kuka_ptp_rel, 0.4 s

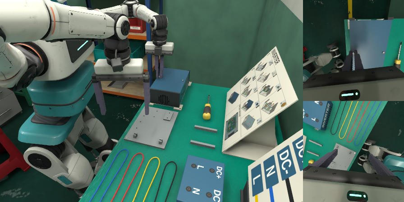R joints 142 45 -127 129 -60 73 -26, 328 -186 189, 0 0 -100, -100 -7 0, 128. L joints 95 56 -95 115 -88 88 144, 409 237 96, 0 0 -100, 99 -10 0, 8. Torso joints 326. Base. Camera 474 -690 579, -10 82 -57, 99 10 -3

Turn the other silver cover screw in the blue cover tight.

R: PTP_REL {A1 0.07, A2 0.02, A3 0.04, A4 -0.04, A5 0.09, A6 0.08, A7 -0.05}
L: PTP_REL {A1 -1.34, A2 0.05, A3 1.72, A4 0.10, A5 -0.54, A6 0.90, A7 -45.12}
L: GRIP(0.0)
